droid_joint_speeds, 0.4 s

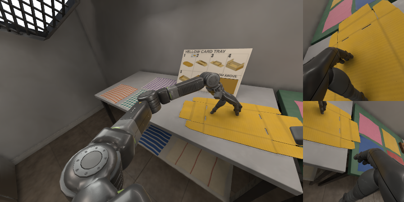R joints 114 31 -84 125 -109 96 -88, 433 -56 958, 0 0 -100, 100 0 0, 96, tips 15 -12 123, 21 106 124, 4 106 125, -13 107 122, -28 104 102. L joints 86 40 -66 71 89 -65 -23, 651 212 856, 1 -1 -100, -66 75 -2, 96, tips 15 13 123, 21 -106 124, 4 -110 125, -13 -107 122, -28 -104 102. Torso joints 182. Base. Head 55 30. Camera 129 75 1281, 41 71 -58, 81 -57 -13

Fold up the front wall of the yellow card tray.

[0.00, 0.00, 0.00, 0.00, 0.00, 0.00, 0.00, 0.00, 0.000, 0.000, 0.000, 0.000, 0.000, 0.000, 0.000, 0.000, 0.000, 0.000, 0.000, 0.000, 0.000, 0.000, 0.000, -0.02, 0.04, 0.00, 0.07, 0.00, 0.00, 0.03, 0.00, 0.000, 0.000, 0.000, 0.000, 0.000, 0.000, 0.000, 0.005, -0.001, 0.000, 0.000, 0.000, 0.000, 0.000, 0.000, 0.000, 0.000, 0.000, 0.000, 0.00, 0.00]
